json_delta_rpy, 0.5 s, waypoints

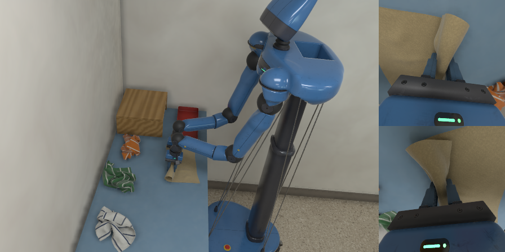R 499 -64 868, 11 0 -99, -99 0 -11, 26. L 498 56 867, 11 0 -99, 99 1 11, 27. Base. Camera 471 1508 2245, -3 -81 -59, -100 -3 9

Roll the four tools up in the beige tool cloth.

{"right": {"position": {"x": -8.8, "y": 0.0, "z": 4.0}, "rotation": {"roll": -0.2, "pitch": -14.8, "yaw": 0.2}, "grip": 0.21}, "left": {"position": {"x": -8.4, "y": 0.1, "z": 4.2}, "rotation": {"roll": 0.1, "pitch": -14.8, "yaw": 0.0}, "grip": 0.23}, "base": {"forward": 0.1, "left": 0.0, "turn_left": 0.0}}
